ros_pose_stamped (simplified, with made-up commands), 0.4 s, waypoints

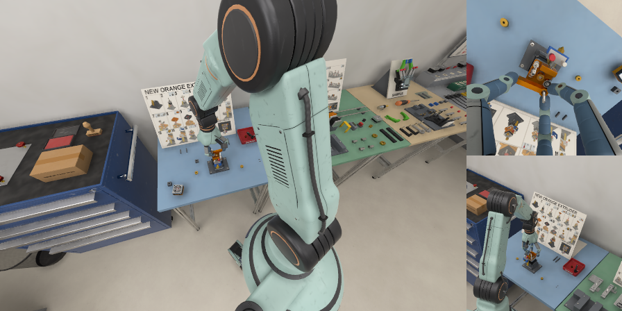R 416 -29 112, 0 0 -100, 41 91 0, 37, tips 0 -53 147, 11 8 148, -11 7 147. Base. Camera 28 164 678, 45 -36 -82, -63 -77 0
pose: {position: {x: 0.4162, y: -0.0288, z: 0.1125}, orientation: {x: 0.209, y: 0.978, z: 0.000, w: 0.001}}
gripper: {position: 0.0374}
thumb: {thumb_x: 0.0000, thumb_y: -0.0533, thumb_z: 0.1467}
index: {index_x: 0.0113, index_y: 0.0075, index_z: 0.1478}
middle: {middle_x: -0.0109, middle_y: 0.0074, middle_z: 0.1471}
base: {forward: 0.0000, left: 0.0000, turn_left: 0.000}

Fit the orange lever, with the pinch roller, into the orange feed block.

pose: {position: {x: 0.4162, y: -0.0288, z: 0.1076}, orientation: {x: 0.209, y: 0.978, z: 0.000, w: 0.001}}
gripper: {position: 0.0226}
thumb: {thumb_x: 0.0000, thumb_y: -0.0486, thumb_z: 0.1466}
index: {index_x: 0.0098, index_y: 0.0033, index_z: 0.1464}
middle: {middle_x: -0.0101, middle_y: 0.0054, middle_z: 0.1464}
base: {forward: -0.0001, left: 0.0001, turn_left: 0.000}
